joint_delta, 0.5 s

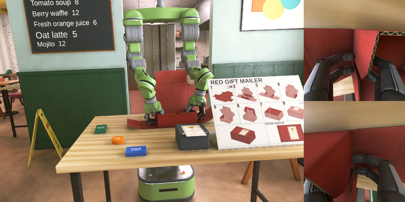R joints -7 -2 64 19 57 -123 142, 453 -89 5, -32 20 -93, -6 -98 -19, 0, tips 19 -14 129, 18 3 125, -18 11 130, -18 -11 131. L joints -4 -18 69 39 54 -121 139, 450 118 15, -14 -21 -97, 7 -98 20, 0, tips 19 9 129, 18 -6 128, -18 -8 130, -18 7 130. Torso joints 723. Base. Camera 1499 -174 368, -97 6 -22, 7 100 -4

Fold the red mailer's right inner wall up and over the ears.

R505505492495504500497504t500501500i500506502m500500500r500500500 L504573472415532463526500t499486492i500519488m500522485r500478484 B500500500
